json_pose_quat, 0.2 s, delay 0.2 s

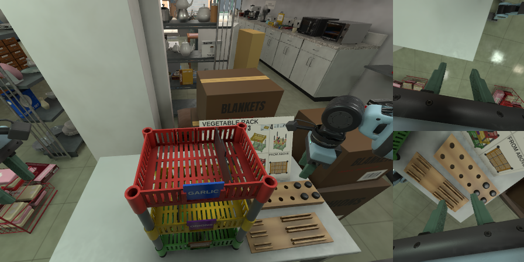R 418 -391 245, 0 0 -100, 84 -54 0, 45. L 384 347 354, -1 0 -100, -100 4 1, 45. Base. Head -7 40. Camera 156 -11 659, 76 -10 -64, -13 -99 0
{"right": {"position": [0.418, -0.391, 0.245], "rotation": [0.001, -0.878, -0.479, 0.002], "gripper": 0.045}, "left": {"position": [0.384, 0.347, 0.354], "rotation": [0.004, 0.694, -0.720, -0.006], "gripper": 0.045}, "base": [0.000, 0.000, 0.000], "head": [-0.127, 0.697]}

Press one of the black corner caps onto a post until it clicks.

{"right": {"position": [0.441, -0.459, 0.177], "rotation": [-0.001, -0.902, -0.432, -0.002]}}
